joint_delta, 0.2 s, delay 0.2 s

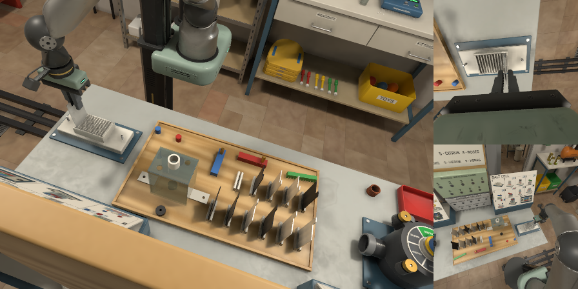R joints 90 32 -34 104 24 52 -44, -176 -452 125, 2 0 -100, -100 2 -2, 9. Torso joints 574. Base. Camera 296 -895 757, -7 59 -81, 95 28 13

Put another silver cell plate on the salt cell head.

R496492495496494511505499 B500500500
